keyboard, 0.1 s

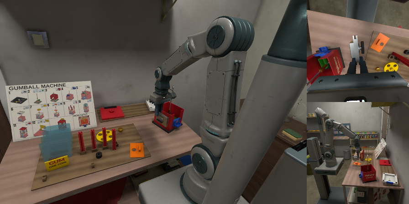R 65 421 703, -1 100 0, -76 -1 -65, 10. Base. Camera 615, 4 45 89, 100 -9 0

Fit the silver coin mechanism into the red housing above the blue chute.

> d9 r2 w9 q7 x10
